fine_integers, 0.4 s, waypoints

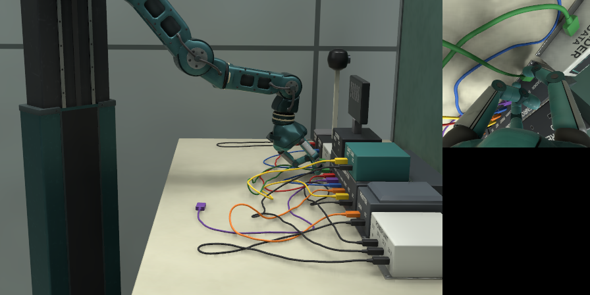R 363 449 26, 40 41 -82, 57 59 57, 32, tips 0 30 107, 19 11 152, -19 11 152. Base. Camera 1367 -895 480, -69 69 -23, 70 71 1
36313,44905,2639,10539,25875,8166,3249,0,2990,10672,1914,1105,15238,-1874,1082,15208,0,0,0

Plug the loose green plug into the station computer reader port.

36360,44952,2644,10539,25869,8172,2643,0,2967,10589,1214,705,15338,-1174,682,15308,11,0,-1
